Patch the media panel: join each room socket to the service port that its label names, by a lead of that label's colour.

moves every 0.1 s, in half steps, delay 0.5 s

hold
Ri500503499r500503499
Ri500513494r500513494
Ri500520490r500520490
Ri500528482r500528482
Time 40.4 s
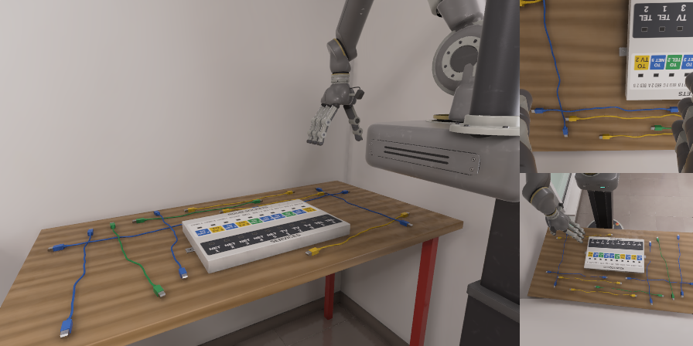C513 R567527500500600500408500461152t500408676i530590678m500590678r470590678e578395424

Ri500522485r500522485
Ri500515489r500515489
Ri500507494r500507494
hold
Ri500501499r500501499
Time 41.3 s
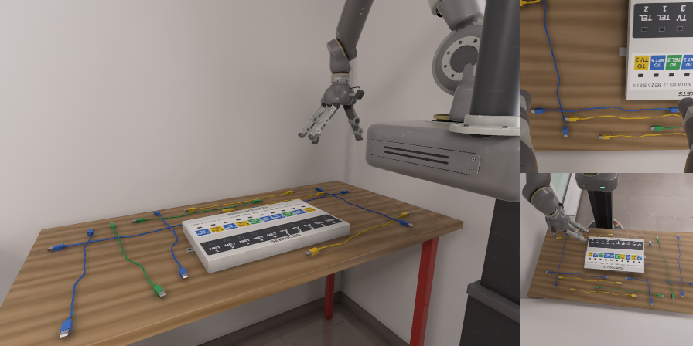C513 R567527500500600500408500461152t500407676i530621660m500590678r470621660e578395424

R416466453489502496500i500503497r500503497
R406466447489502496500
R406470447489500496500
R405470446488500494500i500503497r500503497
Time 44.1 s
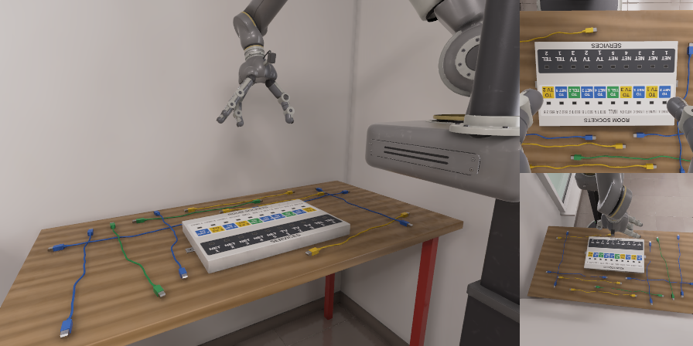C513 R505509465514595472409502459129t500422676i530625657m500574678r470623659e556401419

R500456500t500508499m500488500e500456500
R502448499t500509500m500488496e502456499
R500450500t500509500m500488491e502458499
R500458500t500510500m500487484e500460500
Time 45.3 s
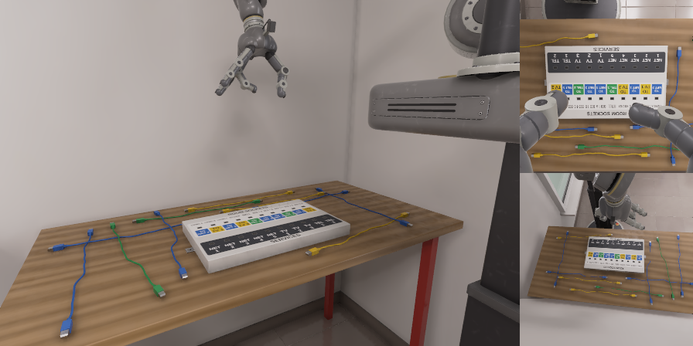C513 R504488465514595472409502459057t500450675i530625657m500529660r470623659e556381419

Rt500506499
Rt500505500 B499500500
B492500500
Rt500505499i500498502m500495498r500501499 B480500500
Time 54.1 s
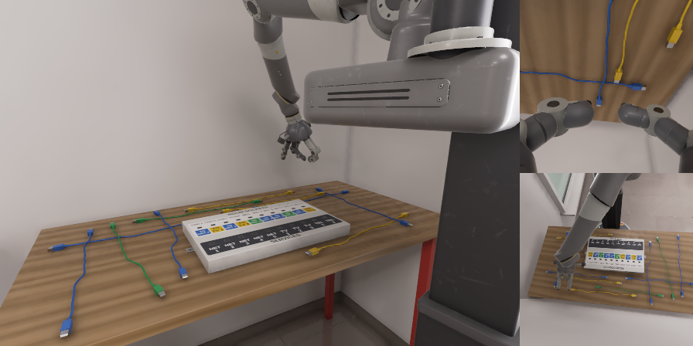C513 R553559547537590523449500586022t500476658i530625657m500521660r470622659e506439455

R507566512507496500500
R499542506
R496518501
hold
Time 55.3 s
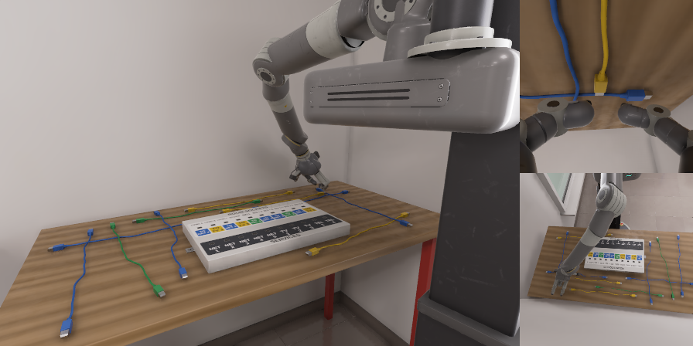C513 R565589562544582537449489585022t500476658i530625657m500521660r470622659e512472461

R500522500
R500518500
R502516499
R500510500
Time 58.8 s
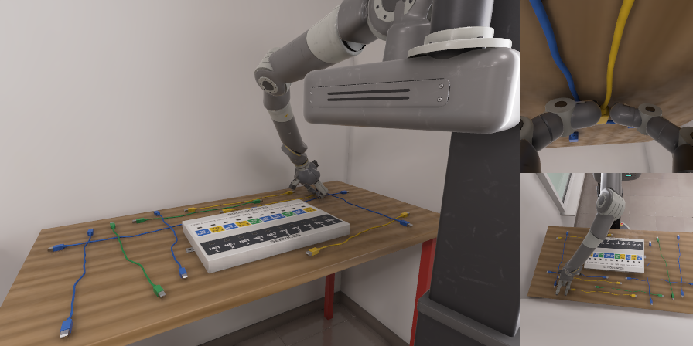C513 R564598561542582539445489583013t500481657i530625657m500517660r470625657e513478461

R503504500
Rt500499502
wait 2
Rt500504501m500495500
Rt500505501
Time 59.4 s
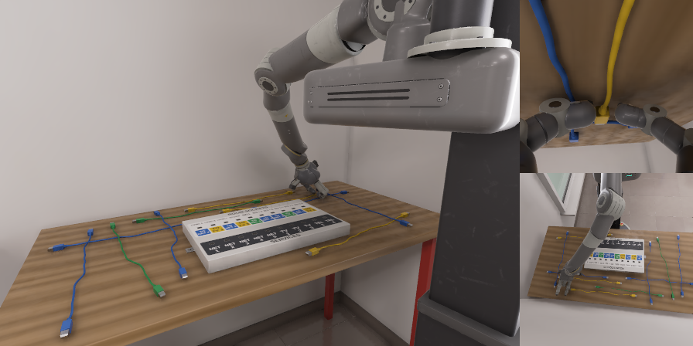C513 R564598561542582539445489583017t500478657i530625657m500518660r470625657e513478461

Rm500495500
Rt500504500m500495500
Rt500504500m500495500
Rm500495500
Rt500504500m500495500
Rt500504500m500495500
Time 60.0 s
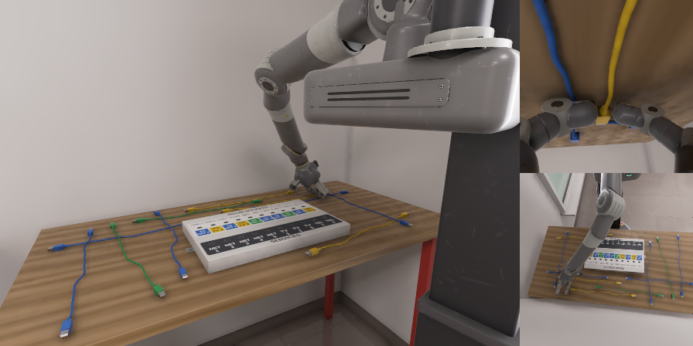C513 R564598561542582539445489583010t500481658i530625657m500514660r470625657e514478461

Rt500499500m500499500
Rt500507496i500497503m500489493r500497503
Rt500514491i500493506m500479485r500493506
Rt500519488i500493506m500472478r500493506
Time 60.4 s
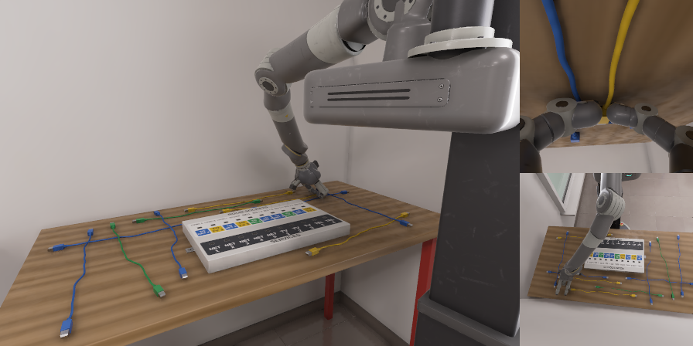C513 R564598561542582539445489583001t500484658i530625657m500509660r470625657e514478461

Ri500492506m500473480r500492506
Rt500515491i500492506m500477484r500492506
Rr500492506
R500502500i500495504r500493505
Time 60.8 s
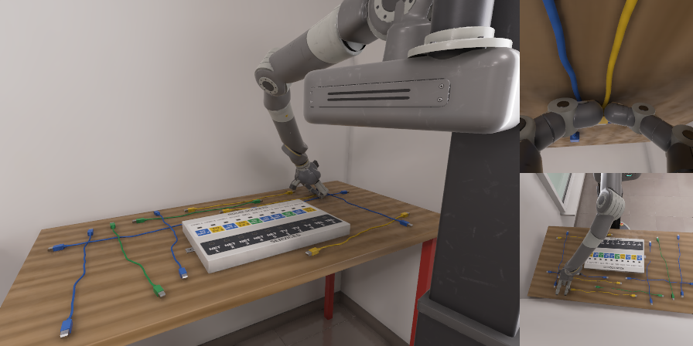C513 R564598561542582539445489583000t500485658i530622659m500507660r470623659e514478461

Rt500509494i500497502m500486489r500499500
R502500499t500498499i500503498m500503498r500509493
R502492499t500489503i500505496m500516502r500513490
R500482500t500488503i500506495m500518503r500513490
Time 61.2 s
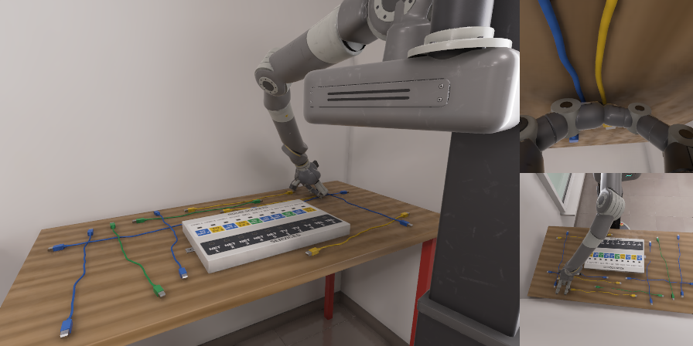C513 R564598561542582539445488583000t500488656i530618662m500504658r470613666e514478461

R498468501t500491502i500505496m500514503
R500462500m500506501
R500470500
R501480502
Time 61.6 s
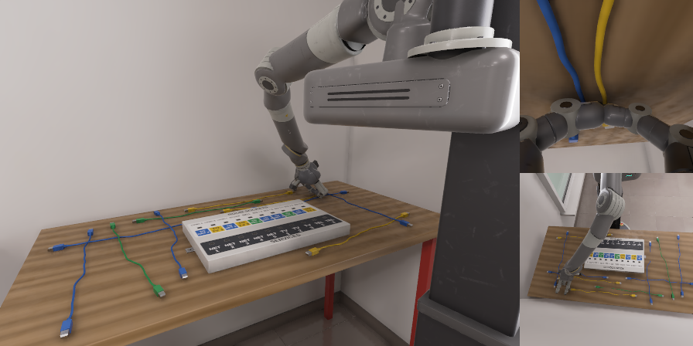C513 R564597561542582539445488583000t500485656i530620661m500508657r470617663e513477461

hold
R500496500
hold
hold
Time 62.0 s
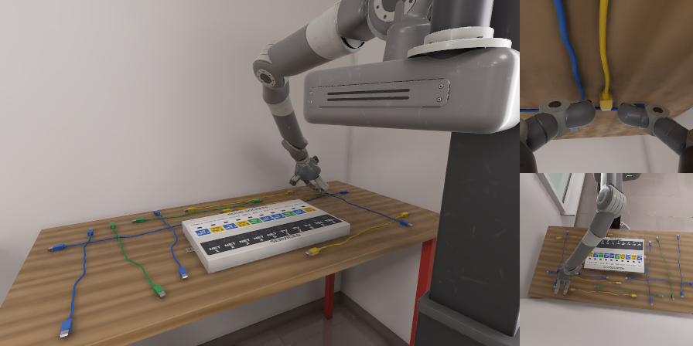C513 R564591561542582539445489583021t500477658i530624658m500521660r470625657e512471461

R512510509500490500500
R521520519500480500500
R523522518500482500500
R514520512501488502500
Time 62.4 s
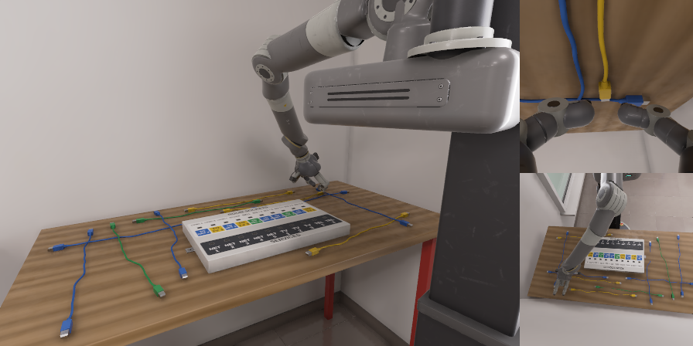C513 R564589561542582539445489583022t500476658i530623658m500521660r470625657e512470461

R504522505501494502500
R500522500
R500520500
R501516502
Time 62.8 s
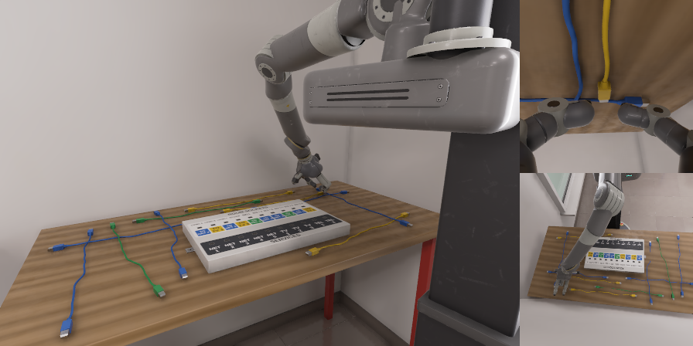C513 R567593564538582543437489577022t500476658i530623658m500521660r470625657e517470465

hold
R500508500
hold
hold
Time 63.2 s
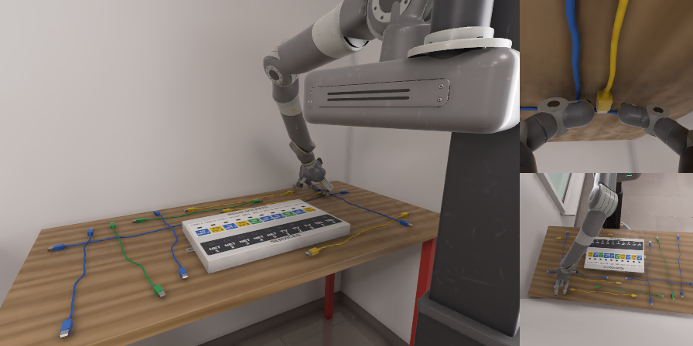C513 R568597565536582544435489575022t500476658i530623658m500521660r470625657e520473466

R497504500t500505501m500495500
R497500500
Rm500495500
Rt500498500m500495500
Rm500495500
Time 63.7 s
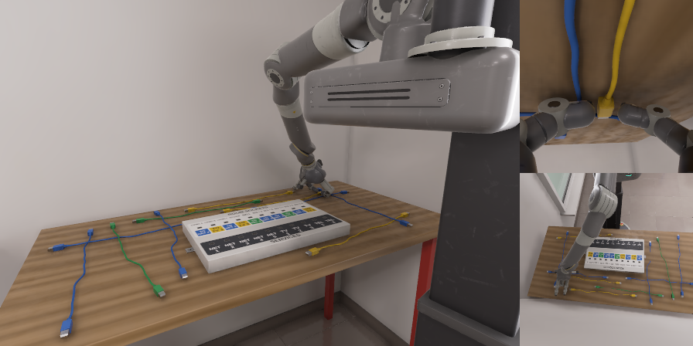C513 R568598565537582544435489575021t500477657i530623658m500521660r470625657e520474466

R500502500m500495500
Rt500500501m500499499
Rt500507497i500499500m500490494r500498502
R500498497t500514493i500496503m500480487r500494505
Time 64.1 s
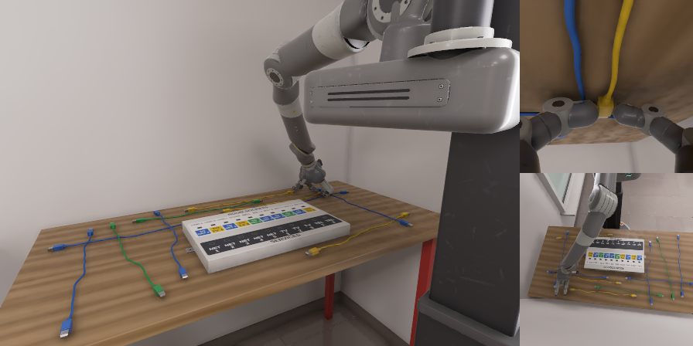C513 R568597565536582544435489575012t500480658i530623658m500516660r470625657e520473466

R500484497t500518490i500493506m500473482r500491508
R499462496503504500500t500518490i500493505r500492507
R496430485510516507500i500494504r500492506
R493406468516528515500t500518489i500495504m500474482r500492506
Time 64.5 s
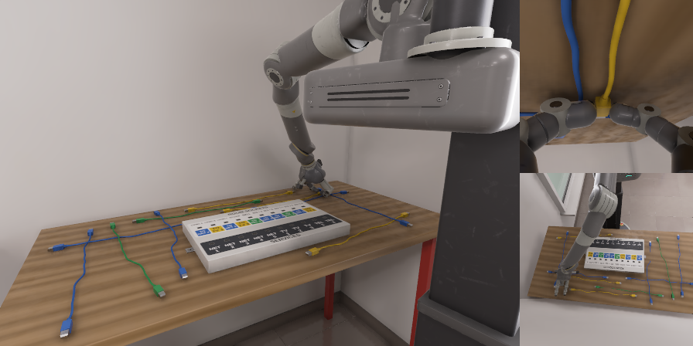C513 R568597565536582544435489575009t500480657i530621660m500512659r470624658e520473466

R488406447522538526500t500517490i500492505m500476484r500493505
R485424429523544535500t500518489i500492505m500473482
R481440417524544539500i500495503m500473481
R476456411524542539500i500496502e551376492
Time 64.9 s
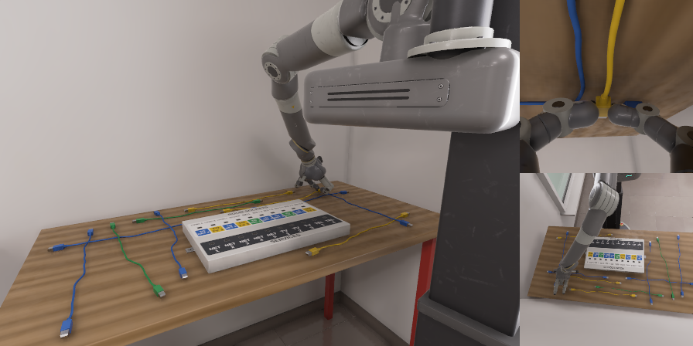C513 R567586562537581546442482579008t500481658i530611668m500512660r470613667e517465465

R473468406521540539500i500496502e580390501
R469476408519536539500e598408505
R468482417519532539500i500496502
R467490422517528540500
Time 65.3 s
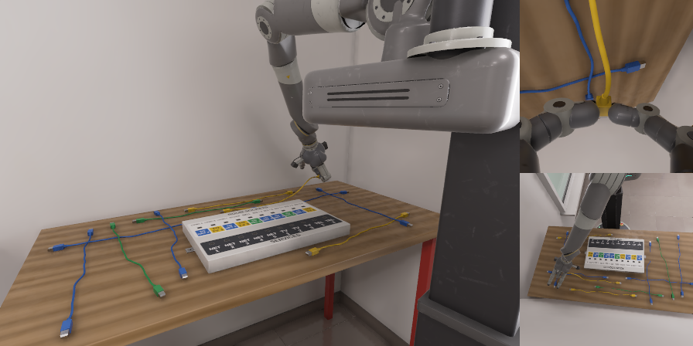C513 R564572549531581550471458586007t500481658i530604672m500512660r470607671e517436461

R466494428515524541500
R467498435515520541500i500498501
R468502439514518542500
R467506442512518543500
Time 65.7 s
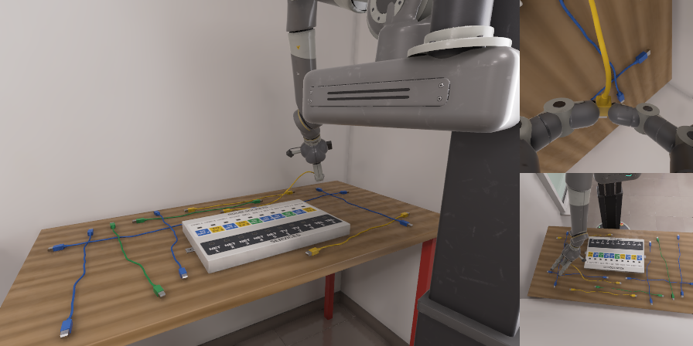C513 R556565527521580556514441579007t500481658i530600674m500512660r470606671e535416462

R466510448513518545500
R466516453516516548500
R466522461516516553500e607584533
R467530469518516554500
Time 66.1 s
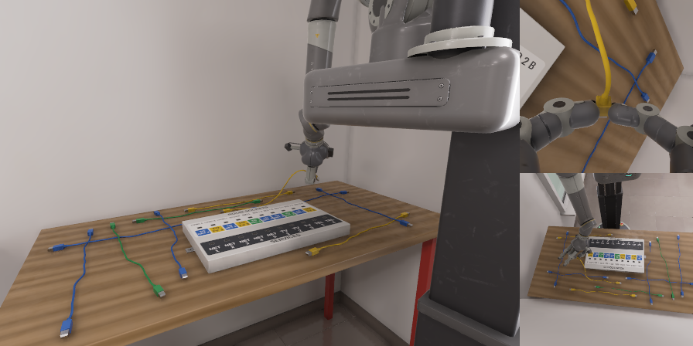C513 R549565513507577563544441568007t500481658i530598675m500512660r470606671e553413464

R475538483520514550500
R481544491519512543500
R489540496514508529500
R496532498509504516500
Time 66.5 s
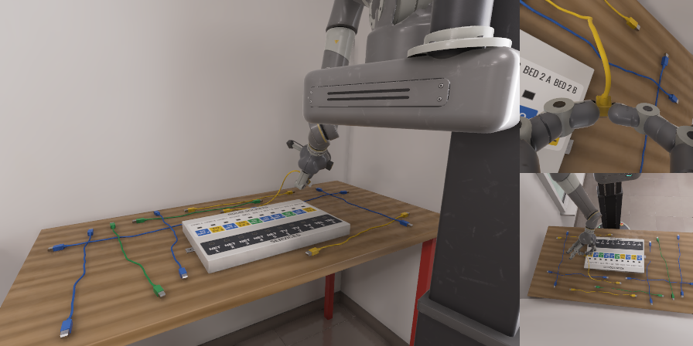C513 R541568503489569572571455554007t500481658i530598675m500512660r470606671e572424470

R500518500505502506500
R500508500502500503500
hold
hold
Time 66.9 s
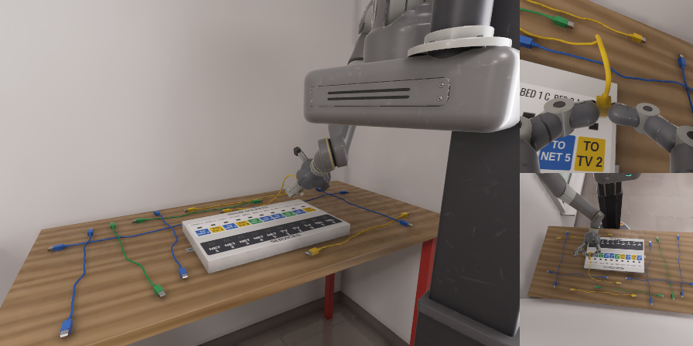C513 R537575502479557580584469544007t500481658i530598675m500512660r470606671e589448473

hold
hold
Ri500508495r500506496
Ri500516490
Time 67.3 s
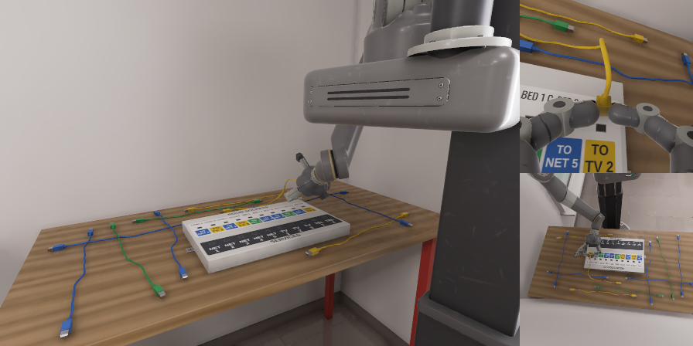C513 R537577502478554581586471543007t500481658i530598675m500512660r470606671e591454473

Ri500516490r500506495
Ri500516489r500506495
Ri500514489r500506495
Ri500512490r500506495
hold
Rr500506495
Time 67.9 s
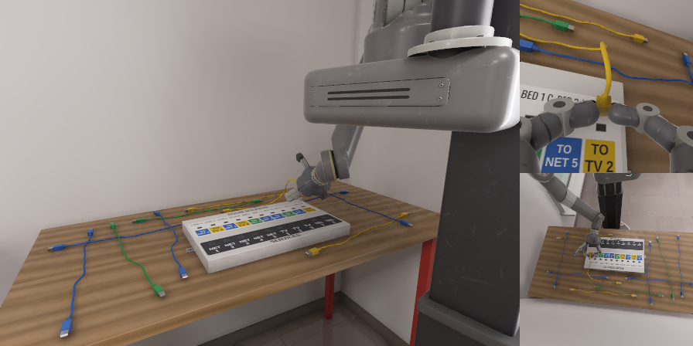C513 R537577502478554581586471543007t500481658i530610668m500512660r470611668e591454473

hold
hold
R506510495499506496500
R514520492501510492500
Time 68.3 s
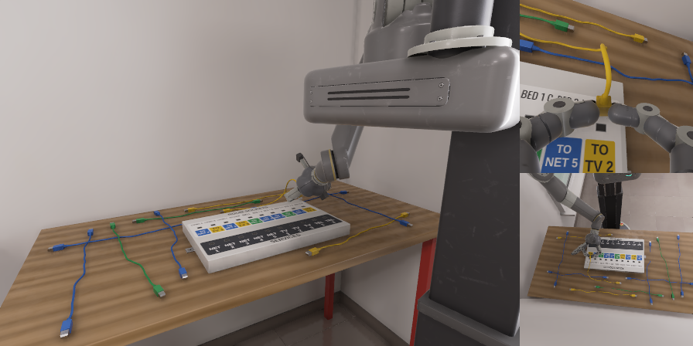C513 R537577502478554581586471543007t500481658i530625657m500512660r470610668e591454473

R511522494501508494500
R506518501
R502512503
R500510500
R499508498
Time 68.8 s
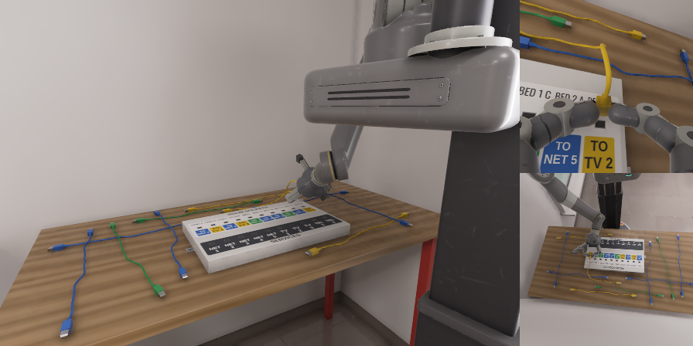C513 R538579501483555582586468539007t500481658i530626656m500512660r470610668e591457474

R499506498
R499504498498500504500
R500502500497500510500
R504502502494500519500
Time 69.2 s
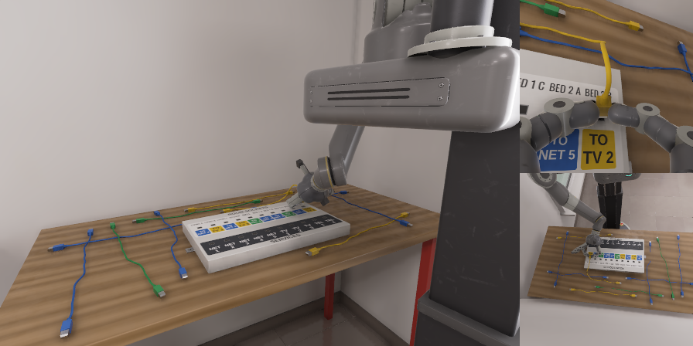C513 R539583501484555582587468538007t500481658i530626656m500512660r470611668e591460474

R508504504490500527500
R510506503489500528500
R510506503491500524500
R506504501495500514500
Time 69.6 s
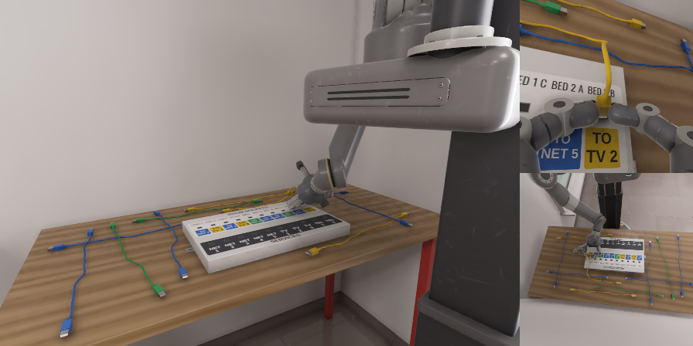C513 R539584501483555582588471538007t500481658i530626656m500512660r470611668e592461473

hold
hold
R501504502
R501506502
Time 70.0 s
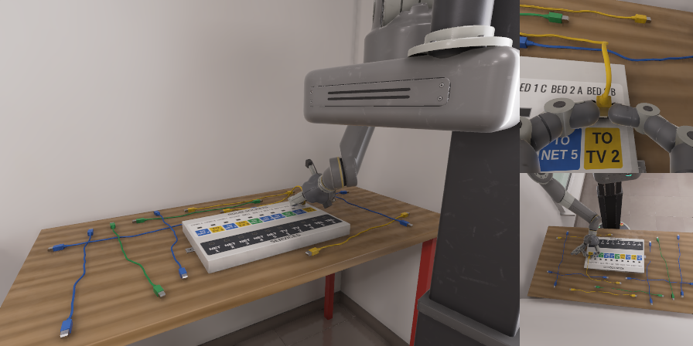C513 R541585501472556578592492539007t500481658i530626656m500512660r470611668e599458471

R500508503
R500508503
hold
R500506503
hold
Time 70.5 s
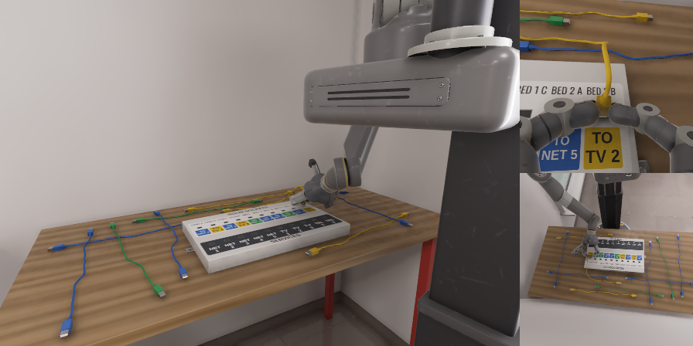C513 R541585501471556577592494539007t500481658i530626656m500512660r470611668e599458471

hold
R501504502t500509495m500485492r500503498
R501502502t500500501m500499500r500501500
Rt500498500m500501500
Rt500497500m500503500
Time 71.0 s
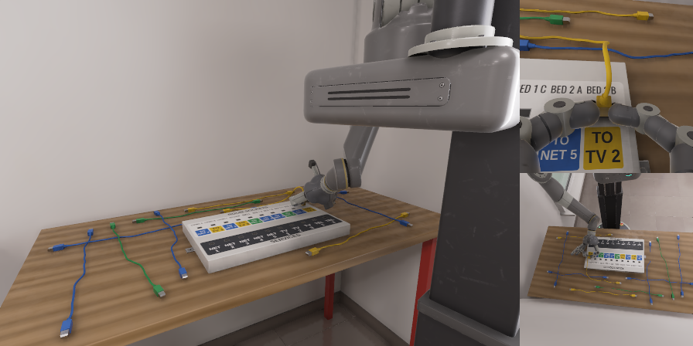C513 R541585501471556577592494539007t500481658i530626656m500512660r470611668e599459471

R498500501t500496500m500504500r500498501
R498498501t500494500m500508500r500503498
R498490504500496500500t500496499i500499501r500509493
R498484507497492502500t500500499m500504500r500512491
R498480507497490502500r500510492
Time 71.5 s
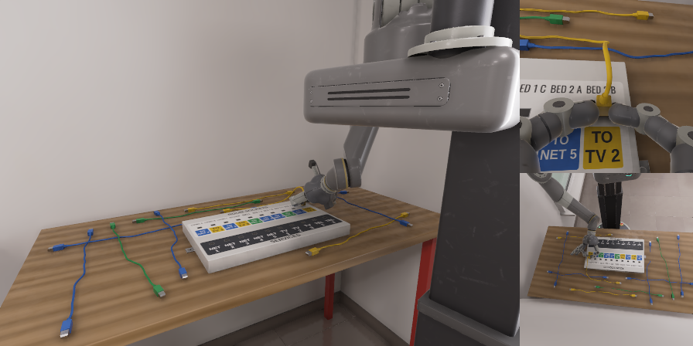C513 R541586501471556577592494539011t500479658i530626656m500513660r470611668e599458471

R496480505497492502500t500502500r500506494
R498488504r500503497
R498496501498498501500r500502498
R500500500r500503497
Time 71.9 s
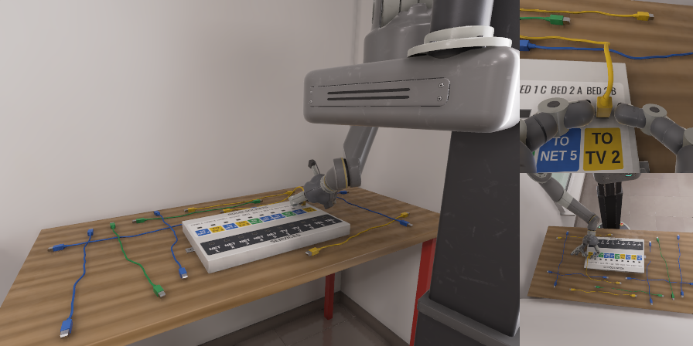C513 R540584502468557576591495542022t500475658i530625656m500520660r470617663e599455471

hold
Rt500504500m500496500r500504496
Rt500505500m500495500
R498500501m500495500
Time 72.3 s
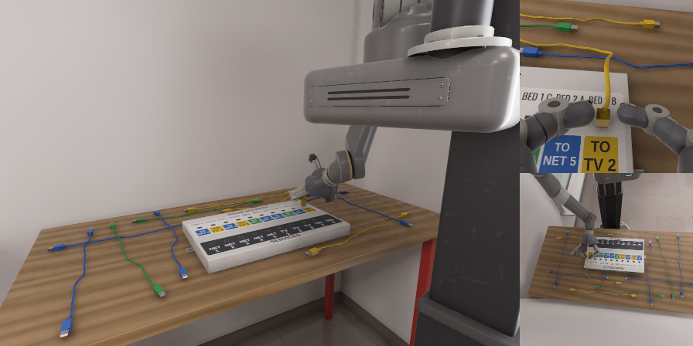C513 R540581503465557574589496545020t500477658i530625656m500520660r470620661e598450471

Rt500504500m500495500
Rt500503500
Rt500503500
Rt500500499i500499501m500498498r500504496
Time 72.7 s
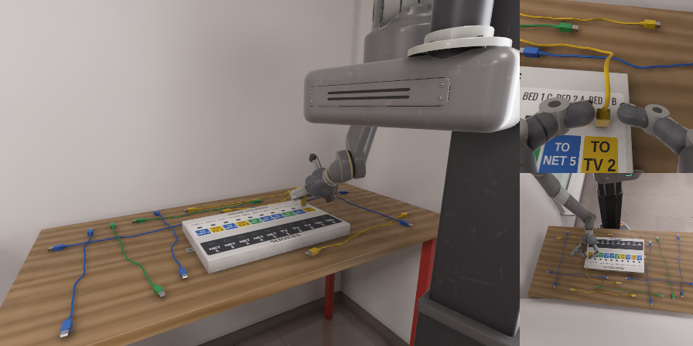C513 R540581503464557574589497546017t500478658i530625656m500519660r470620661e598450471

Rt500503497i500495505m500492495r500501499
Rt500508495i500493506m500486492r500498502
Rt500509495i500493506m500486493r500495504
Ri500492506m500488494r500494505
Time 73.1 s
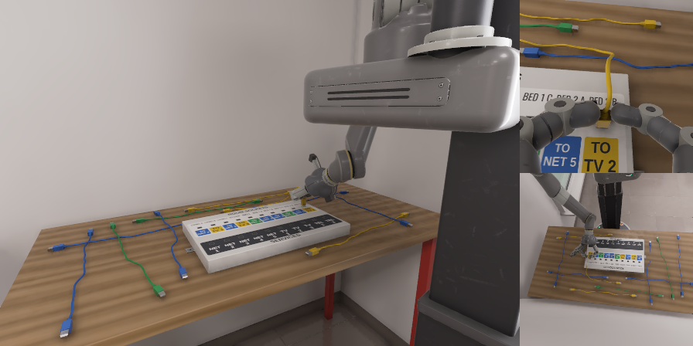C513 R540581503464557574589497546008t500483658i530625656m500513660r470620661e598450471

Rt500508496i500492506m500489494r500493505
Ri500492506m500490495r500494504
R502506499t500506497i500492505m500492496
R502512499i500492505m500493497
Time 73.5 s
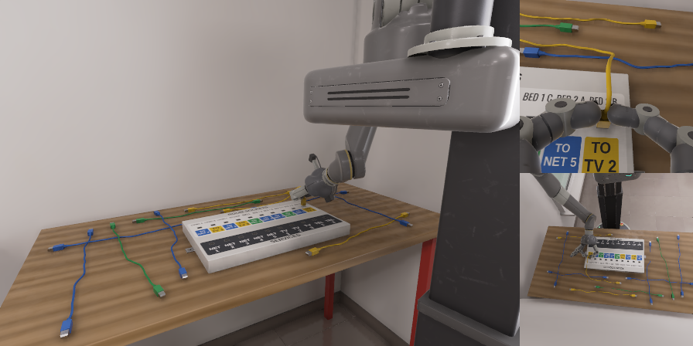C513 R540581503464557574589497546005t500483658i530619662m500511659r470617664e598450471

R501518502t500505498i500492505m500495498r500502498e492520503
R499522506t500504498i500492505e491520504
R500526503i500495503m500496499r500505497e495520504
R500522503i500499500r500507495e497520502
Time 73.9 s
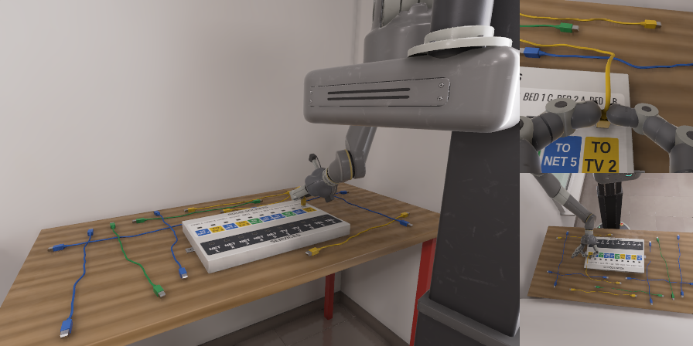C513 R540581503464557574589497546004t500483658i530611668m500510659r470607671e598451471

R501522502t500506497m500494499e497518502
R500522500t500508496i500500499m500491498e497516502
Rt500510495i500497501m500489497r500504497
Rt500511495i500495502m500488497r500504497
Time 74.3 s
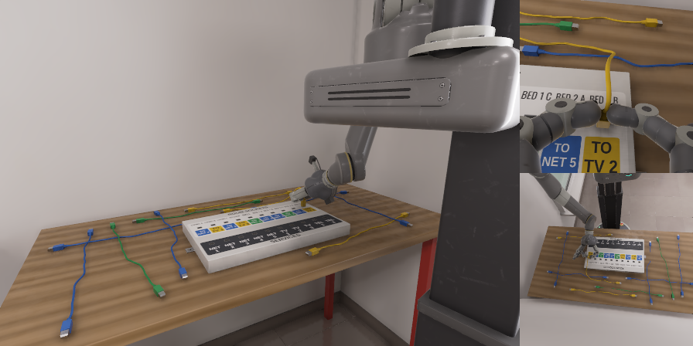C513 R539583504464557574589496546005t500482658i530602674m500510657r470603674e598453471

R500520500m500488496r500506496
R500512500t500507496i500505498m500493499r500510494
R500504500t500500498i500519489m500503502r500517488
R501502502t500495499i500521487m500511503r500512491
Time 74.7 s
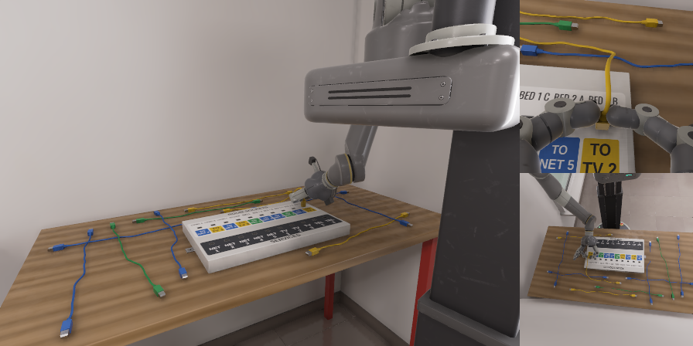C513 R539583504464557574589496546005t500482658i530601673m500510656r470604673e597453471

R500500500t500494499i500521485m500512504r500513489
R500488497t500494500m500514504r500508493
R500472493t500497500m500506502r500509492
R498448484499496496500m500501500r500505496
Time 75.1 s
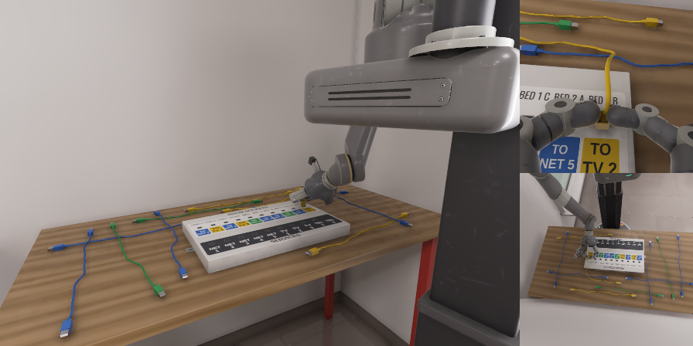C513 R540583504464558574589497546005t500482658i530604672m500510656r470611668e597452471

R490430473497490490500r500504496
R472424469495482484500e447390492
R455428469493476480500t500500501m500499500r500501499e423384487
R446444470493476480500e416400485
